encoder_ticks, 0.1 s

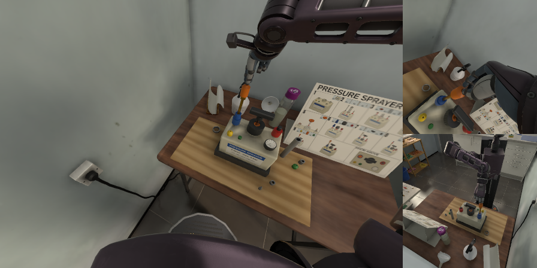R joints 131 32 -118 105 85 -68 79, 533 -89 362, 0 0 -100, 99 -13 0, 0, tips 13 32 105, 20 45 106, 6 43 106, -8 34 55, -18 33 50. Torso joints 644. Base. Camera 124 7 606, 59 8 -80, 12 -99 0
3535,2410,707,3238,3019,1271,2948,0,13,32,105,20,45,106,6,43,106,-8,34,55,-18,33,50,644,0,0,2048

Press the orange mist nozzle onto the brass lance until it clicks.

3527,2412,702,3246,3006,1276,2960,0,13,36,105,20,42,105,6,41,105,-8,34,55,-18,33,49,644,0,0,2048
